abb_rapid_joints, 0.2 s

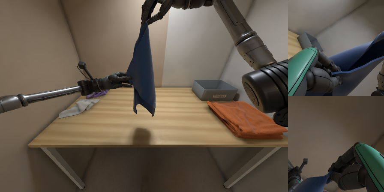R joints 108 15 -39 45 115 -79 -41, 578 -4 571, 9 64 -76, 9 76 65, 0, tips 16 43 123, 22 51 126, 5 47 125, -13 47 122, -28 49 109. L joints 103 47 -107 78 26 55 163, 558 64 370, -48 -87 15, -88 47 -5, 0, tips 15 -40 125, 22 -52 126, 2 -49 125, -13 -47 122, -28 -49 110. Torso joints 247. Base. Head 0 24. Camera 148 0 523, 86 0 -52, 0 -100 0
T_ROB_R: MoveAbsJ [107.5,14.6,-39.4,45.1,115.0,-79.5,-41.3], vmax, fine, tool0;
T_ROB_R: g_MoveTo 0.0;
T_ROB_R: Set_thumb [15.6,42.8,123.2];
T_ROB_R: Set_index [22.5,51.1,125.9];
T_ROB_R: Set_middle [5.0,47.0,124.9];
T_ROB_R: Set_ring [-12.6,46.8,121.6];
T_ROB_R: Set_little [-27.7,49.0,109.3];
T_ROB_L: MoveAbsJ [103.5,47.0,-107.4,78.3,26.3,54.9,162.6], vmax, fine, tool0;
T_ROB_L: g_MoveTo 0.0;
T_ROB_L: Set_thumb [15.4,-40.4,124.9];
T_ROB_L: Set_index [22.2,-52.2,126.2];
T_ROB_L: Set_middle [1.8,-48.8,125.0];
T_ROB_L: Set_ring [-12.8,-46.6,121.5];
T_ROB_L: Set_little [-28.0,-49.2,109.5];
Set_torso [247.2];
Set_base [0.0,0.0,0.0];
Set_head [0.1,24.1];

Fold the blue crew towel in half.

T_ROB_R: MoveAbsJ [105.7,16.9,-39.6,50.2,114.1,-77.3,-38.0], vmax, fine, tool0;
T_ROB_R: Set_thumb [21.6,81.1,99.3];
T_ROB_R: Set_index [17.7,24.3,111.8];
T_ROB_R: Set_middle [4.9,35.9,118.4];
T_ROB_R: Set_little [-27.6,49.6,109.3];
T_ROB_L: MoveAbsJ [103.0,49.3,-105.9,81.3,26.7,51.4,158.2], vmax, fine, tool0;
T_ROB_L: Set_thumb [21.7,-84.8,97.6];
T_ROB_L: Set_index [18.1,-25.4,112.2];
T_ROB_L: Set_middle [5.6,-37.3,118.5];
T_ROB_L: Set_ring [-12.8,-46.6,121.6];
T_ROB_L: Set_little [-28.0,-50.0,109.5];
Set_base [0.0,-0.1,0.0];
